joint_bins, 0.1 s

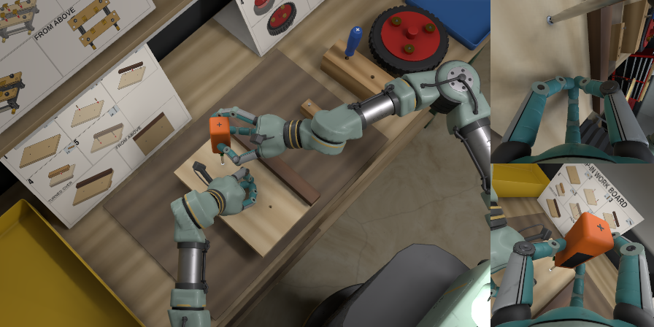R joints 99 29 -94 101 -150 46 -39, 658 20 228, 73 56 -38, 61 -80 -1, 58, tips 0 -18 142, 37 31 148, -28 35 147. L joints 78 29 -73 78 -94 78 -49, 581 19 78, 1 -71 -71, 34 -66 66, 0, tips 0 11 145, 5 -1 143, -8 -2 146. Torso joints 265. Base. Camera 270 342 1345, 26 -26 -93, -71 -70 0

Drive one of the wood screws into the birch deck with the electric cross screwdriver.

128 128 128 128 128 128 128 77 128 128 128 128 128 128 128 128 128 128 128 128 128 128 128 128 0 128 128 128 128 128 128 128 128 128 128 128 128 128
